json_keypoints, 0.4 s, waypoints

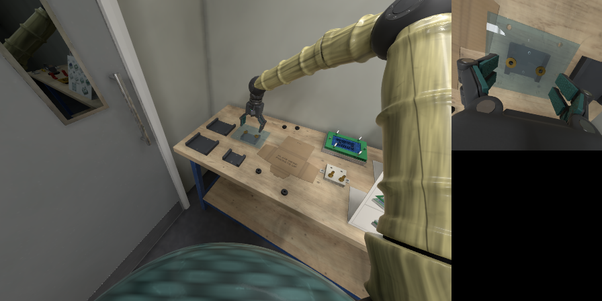R 857 -121 90, 0 0 -100, 50 87 0, 102. Base. Camera 132 3 596, 72 3 -70, 4 -100 0
{"arm": {"points": [856.3, -121.7, 210.0, 826.2, -174.4, 89.8, 887.3, -68.5, 90.3]}, "base": [0.0, 0.0, 0.000]}

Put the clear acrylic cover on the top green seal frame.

{"arm": {"points": [854.7, -123.0, 162.7, 824.6, -175.8, 42.5, 885.8, -69.8, 42.9]}}
